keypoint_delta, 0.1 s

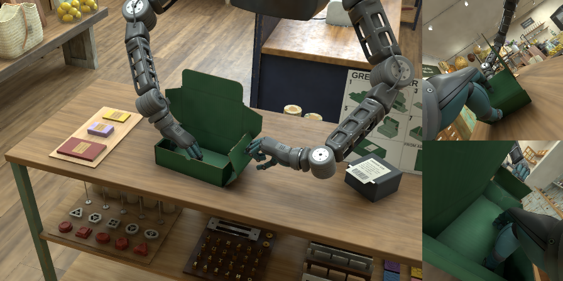R -77 921 1225, 3 100 -1, 88 -3 -48, 96, tips 13 -12 123, 21 101 125, 4 98 124, -12 102 122. L 137 850 1138, -60 73 32, 65 68 -34, 29, tips 15 -15 125, 16 -74 125, 6 -44 74, -10 -40 66. Base. Camera 1776, 1 57 82, 100 -1 0

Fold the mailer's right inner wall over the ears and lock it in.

R502512505513498496487500510t502506502m501502501r500500500 L487498509481479510519518490t501474493i503527492m500500497r500500497 B500500500
